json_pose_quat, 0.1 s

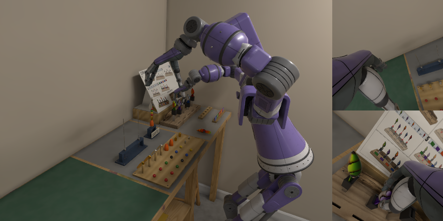R 480 -396 127, -6 -5 -100, 97 -24 -5, 16, tips 15 30 125, 24 61 125, 6 61 126, -10 42 57. L 433 299 463, 0 0 -100, -100 0 0, 96, tips 15 12 123, 21 -106 124, 4 -106 125, -13 -107 122. Base. Camera 249 1140 711, 19 -90 -38, -98 -22 3
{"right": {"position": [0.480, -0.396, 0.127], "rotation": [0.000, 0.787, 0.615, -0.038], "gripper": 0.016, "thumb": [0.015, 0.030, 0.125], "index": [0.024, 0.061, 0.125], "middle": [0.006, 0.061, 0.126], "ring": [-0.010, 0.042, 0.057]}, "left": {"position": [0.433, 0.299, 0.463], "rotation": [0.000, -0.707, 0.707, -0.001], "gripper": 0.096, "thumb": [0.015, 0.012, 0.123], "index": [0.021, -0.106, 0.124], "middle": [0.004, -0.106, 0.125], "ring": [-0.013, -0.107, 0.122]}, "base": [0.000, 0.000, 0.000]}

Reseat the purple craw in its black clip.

{"right": {"gripper": 0.002, "thumb": [0.015, 0.031, 0.124], "middle": [0.006, 0.060, 0.125], "ring": [-0.010, 0.042, 0.056]}}
